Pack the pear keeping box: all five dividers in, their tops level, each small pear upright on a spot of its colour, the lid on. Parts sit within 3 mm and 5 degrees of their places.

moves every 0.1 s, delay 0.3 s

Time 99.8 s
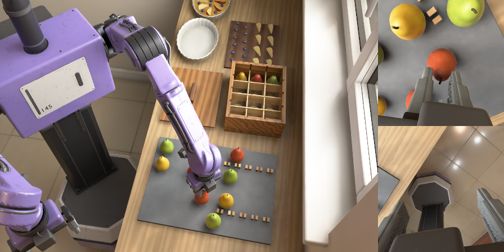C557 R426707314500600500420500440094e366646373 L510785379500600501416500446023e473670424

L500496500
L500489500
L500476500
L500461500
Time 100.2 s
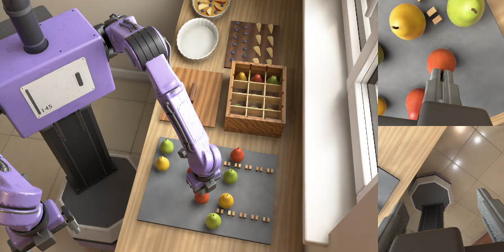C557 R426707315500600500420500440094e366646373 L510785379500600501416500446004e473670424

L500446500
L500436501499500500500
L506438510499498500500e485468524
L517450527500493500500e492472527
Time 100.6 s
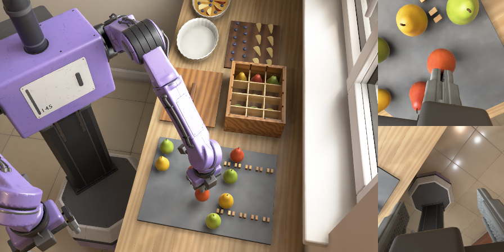C557 R426707314500600500420500440094e366646373 L510774379500600501416500446004e471663427

L530467546500488500500e501477528
L541483560500483500500
L547493569500480500500
L549499573500479500500
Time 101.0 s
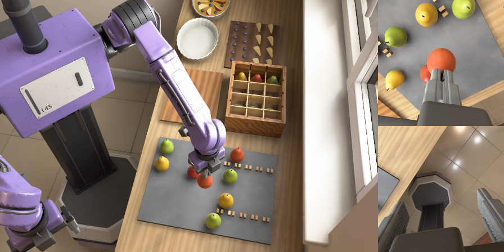C557 R426707314500600500420500440094e366646373 L513757383500600500418500442004e467655434

L549500574501479500500
L548501574501479500500
L549501574501479500500
L549501574500479500500
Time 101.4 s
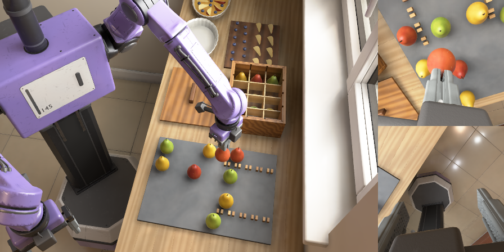C557 R426707315500600500420500440094e366646373 L530755409500600499435499424004e474649446

L550501574500479499500
L550501575501479499500
L549501575501479499500
L549500574501479500500
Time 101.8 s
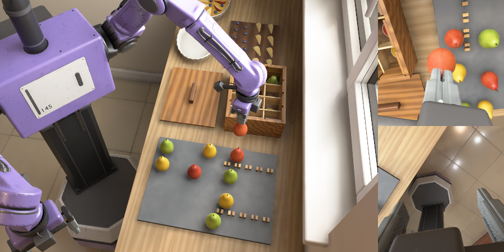C557 R426707315500600500420500440094e366646373 L546755433500600499456499410004e483650455

L548501572501478500500
L547502569501476500500
L544505566501477499500
L542508562500483499500
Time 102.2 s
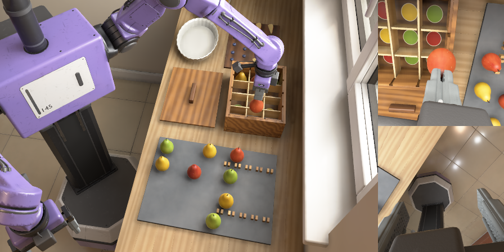C557 R426707315500600500420500440094e366646373 L562755458500600499479499402004e493654465

L535511554501489499500
L527512541500492499500
L518509526
L510505513
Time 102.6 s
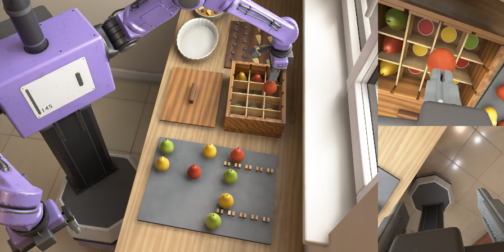C557 R426707315500600500420500440094e366646373 L575757476499600499499499400004e500661471

L504501505501499499500
hold
hold
hold
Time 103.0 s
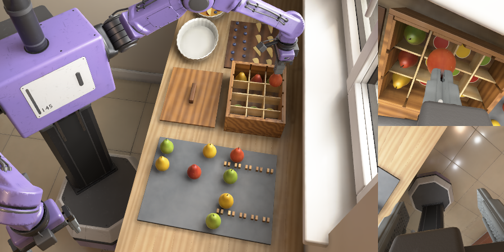C557 R426707315500600500420500440094e366646373 L581761486500600500505500400004e506668477

L501507500
L501515500
L501525500e508514497
L500532500e510517497
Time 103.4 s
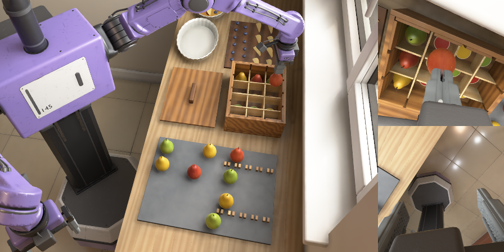C557 R426707315500600500420500440094e366646373 L581760486500600500505500400004e506668477

L500537500e511520498
L500539500e511521499
L500538500
L500535500
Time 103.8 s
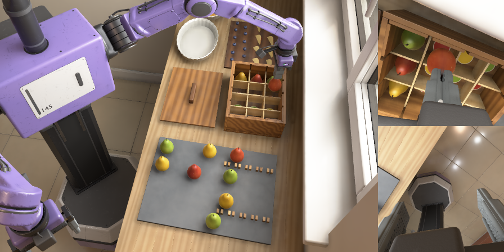C557 R426707315500600500420500440094e366646373 L581770486500600500505500400004e509673476

L500527500
L499520501
L499511500
L499505500
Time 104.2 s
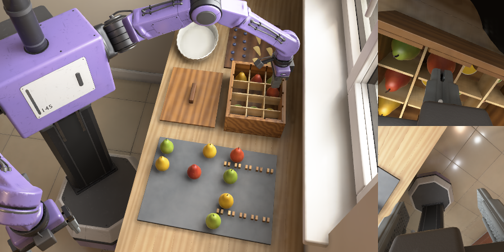C557 R426707315500600500420500440094e366646373 L581783486500600500505500400003e512680476

hold
hold
hold
L500502500500500501521
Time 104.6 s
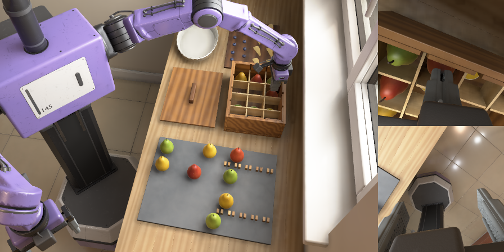C557 R426707315500600500420500440094e366646373 L581785486501600500505500400004e513682476

L500501500
hold
hold
L500497500
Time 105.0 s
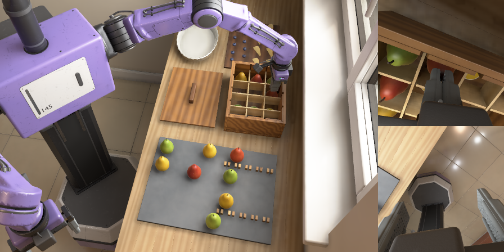C557 R426707315500600500420500440094e366646373 L581786486500600500505500400025e513682476

L500486500
L499473498
L493463487
L486461473500501500500
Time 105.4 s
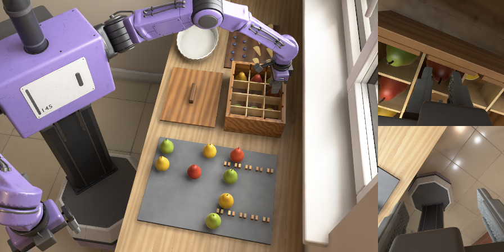C557 R426707315500600500420500440094e366646373 L581784486500600500505500400025e513682476

L477470455500509500500
L470482440500517500500
L465493430500521500500
L463498425500520500500
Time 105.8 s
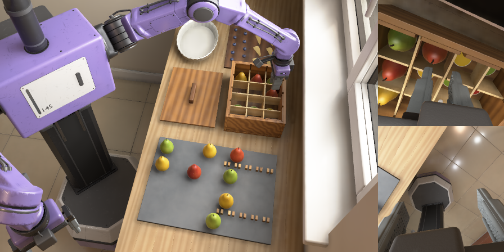C557 R426707315500600500420500440094e366646373 L578773478500600500502500400025e508671472

L462501424500519500500
L461501423500519501500
L460501423500519501500
L460501423500519501500
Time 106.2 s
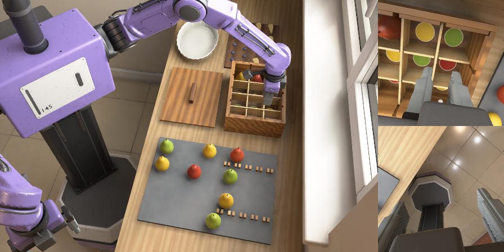C557 R426707315500600500420500440094e366646373 L566771454501600500479500402025e500664461

L461501423499519500500e477498464
L461501423499519500500e478501464
L461501423499519500500
L461501423500518501500
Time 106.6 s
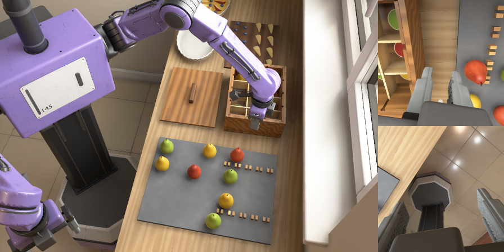C557 R426707315500600500420500440094e366646373 L553771429501600501458501409025e493662449

L461501423500518501500
L462501423500519500500
L461501423499520500500
L461502423499521500500
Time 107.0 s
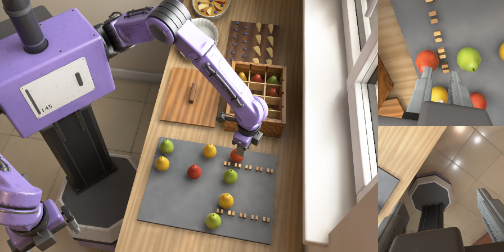C557 R426707315500600500420500440094e366646373 L542772406500600501442501419025e487663440

L462504424499519500500
L464509428500517500500
L469518438500514500500
L476526451499510501500
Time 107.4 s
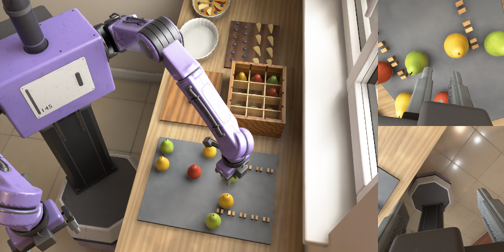C557 R426707315500600500420500440094e366646373 L528772377501600500423501436025e480670427

L485530470499506501500
L493528486499503500500
L498520496
hold
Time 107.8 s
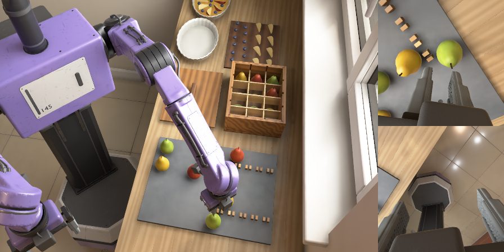C557 R426707314500600500420500440094e366646373 L519779359500600501415500447025e478683419

hold
hold
L501500500500500500485
hold
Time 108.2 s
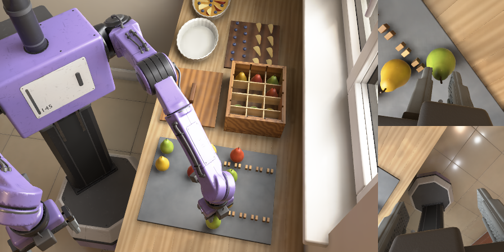C557 R426707315500600500420500440094e366646373 L519785358500600500415500448025e478687418

hold
hold
hold
hold
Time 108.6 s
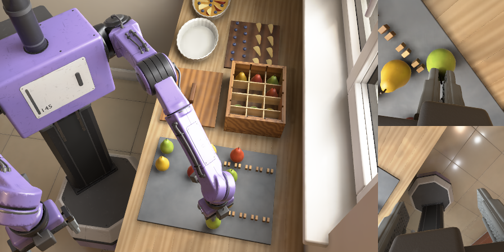C557 R426707315500600500420500440094e366646373 L519785358500600500415500448009e479687418

L500499500500500500497
hold
hold
hold
L499496500
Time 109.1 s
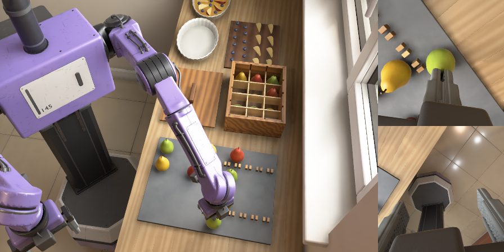C557 R426707315500600500420500440094e366646373 L519785358500600500415500448004e479687418

L499489500
L499478500
L500464501
L500450501
L500438501
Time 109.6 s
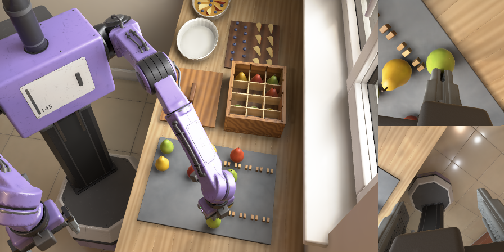C557 R426707314500600500420500440094e366646373 L519782358500600500415500448004e478685418

L504438509500498500500
L510447525500495500500
L517464545500490501500e496461526
L524480562500485501500
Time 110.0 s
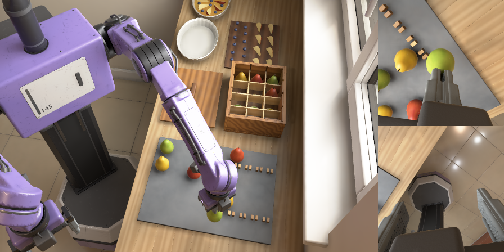C557 R426707314500600500420500440094e366646373 L519764358501600500415500448004e476674422

L529491574500481501500
L531497579500480500500
L531500581501480500500
L531501581501480500500
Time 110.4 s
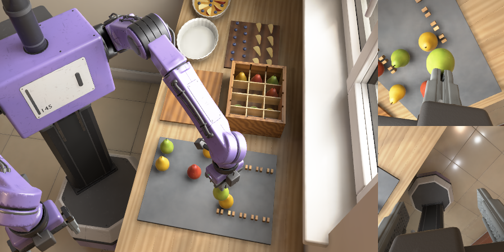C557 R426707314500600500420500440094e366646373 L526754376500600499423500436003e476662432

L531502581501480500500
L531502580500481500500
L531502580500481500500
L531501580501481500500
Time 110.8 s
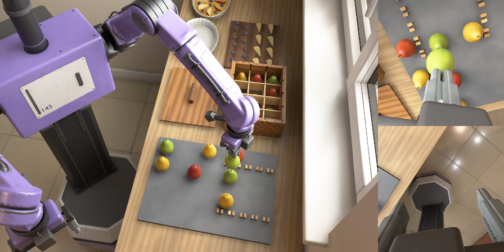C557 R426707315500600500420500440094e366646373 L535754399500600500438500422003e478655440

L530501581501480500500
L530501580501480500500
L530502579501479500500
L529503576501477500500
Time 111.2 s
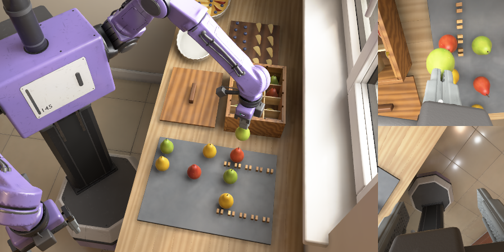C557 R426707315500600500420500440094e366646373 L545755426500600499456499410003e482651452

L528506572501479500500
L526509566500484500500
L522511556500490499500
L517511543501493499500
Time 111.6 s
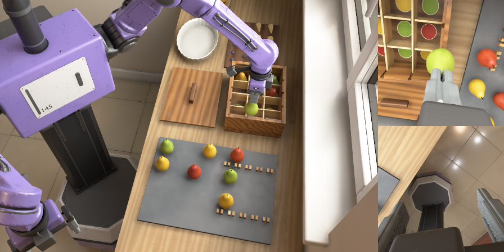C557 R426707315500600500420500440094e366646373 L555756452500600500480499402003e487651462

L511509528
L505505514501497500500
hold
L500500501
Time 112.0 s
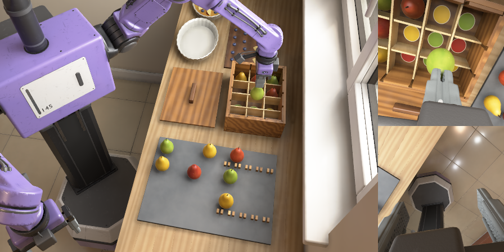C557 R426707315500600500420500440094e366646373 L562760471500600500493500400003e495655471

hold
hold
L500509500
L500520500
L500533500
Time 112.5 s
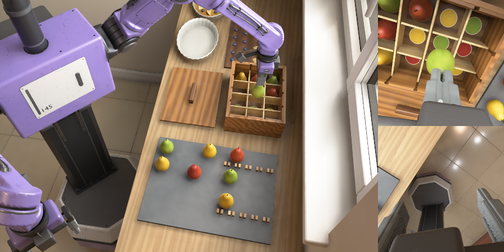C557 R426707314500600500420500440094e366646373 L563760472500600500495500400003e495656471

L500542500
L500546500
L500545500
L500537499500501499500
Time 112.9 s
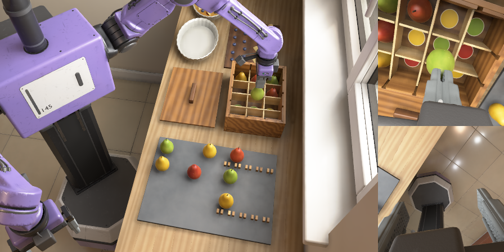C557 R426707315500600500420500440094e366646373 L563768472500600500495500400003e499660471

L499528500
L499516500
hold
hold
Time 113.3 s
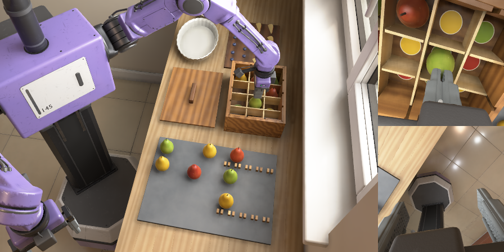C557 R426707315500600500420500440094e366646373 L563782472500600500494500400003e505667470

hold
hold
L500500500500500500520
hold
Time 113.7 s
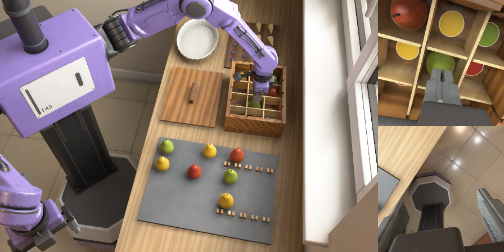C557 R426707315500600500420500440094e366646373 L563785472500600500494500400003e506668470

hold
hold
L500497500e499499497
L500486500e494492497
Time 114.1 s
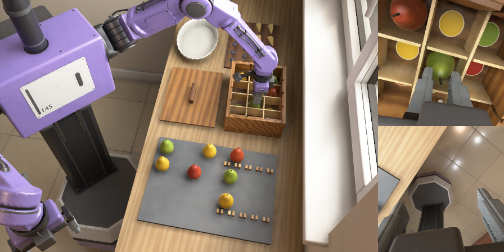C557 R426707315500600500420500440094e366646373 L563785472500600500494500400023e506668470

L499473497e488484497
L495464485500501500500e482478492
L488464470500504500500e478476485
L481473449500511500500
L476485433500518501500
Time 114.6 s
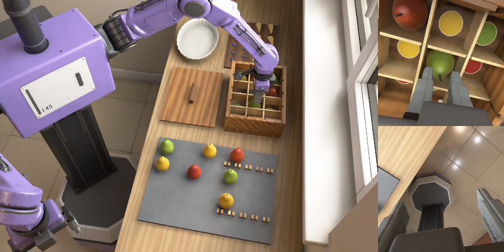C557 R426707315500600500420500440094e366646373 L563781472500600500494500400023e504666470

L473494423500521501500
L472499418500522501500
L471501417500521500500
L470502417500521500500
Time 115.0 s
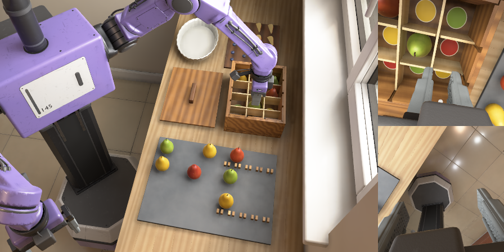C557 R426707315500600500420500440094e366646373 L558771458501600500484500401023e497659463

L470501418499521500500
L470501417499521500500
L471502417499521500500
L472502417500521500500
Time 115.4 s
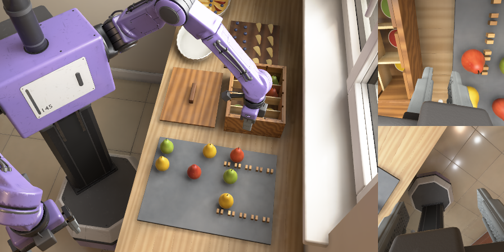C557 R426707315500600500420500440094e366646373 L548771427500600501457501410023e490659448

L472505418500521501500
L472508421499520501500
L475517432499516501500
L481525447499512500500
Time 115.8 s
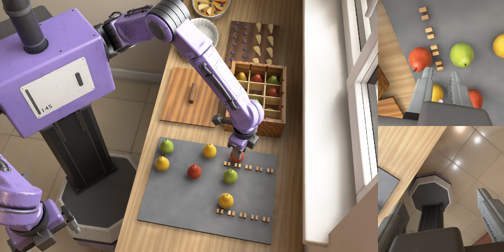C557 R426707315500600500420500440094e366646373 L540772403501600500439501421023e486663439

L488530468
L495529484
L499520495499501500500
L501511499
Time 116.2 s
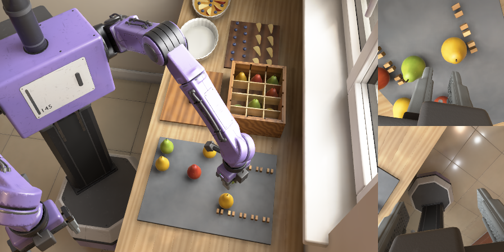C557 R426707314500600500420500440094e366646373 L531778378500600501424500435023e484675427

hold
L500501501
hold
hold
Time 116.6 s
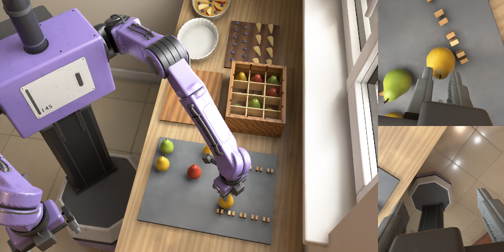C557 R426707315500600500420500440094e366646373 L530784375500600500423500437023e485679425

L500500500500500500486
hold
hold
hold
